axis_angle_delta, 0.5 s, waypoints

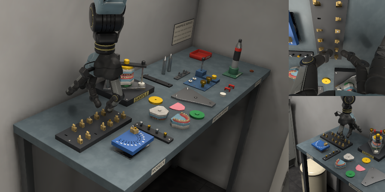R 668 313 56, -1 -1 -100, 96 28 -1, 22, tips 0 -24 176, 30 122 160, 0 22 178, -30 123 158. Camera -159 841 589, 68 -57 -45, -60 -79 9

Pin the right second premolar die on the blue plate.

position: -0.1 0.0 -1.9; rotation: 0.84 -0.53 -0.12 0.7; thumb: 0.0 0.0 0.0; index: 0.0 0.3 -0.3; middle: 0.0 0.0 0.0; ring: 0.0 0.2 -0.2
